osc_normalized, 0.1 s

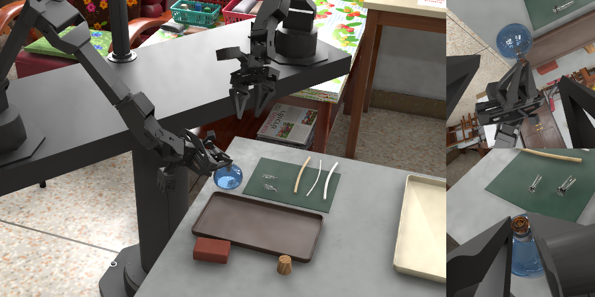R 418 -59 71, 14 84 -53, 99 -17 -1, 13. L 358 47 135, 44 -54 -72, 88 8 48, 66. Camera 1328 -737 860, -67 49 -55, 58 81 2

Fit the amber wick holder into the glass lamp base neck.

[0.000, 0.000, 0.000, 0.000, 0.000, 0.000, -0.09, 0.000, 0.000, 0.000, 0.000, 0.000, 0.000, -1.00]
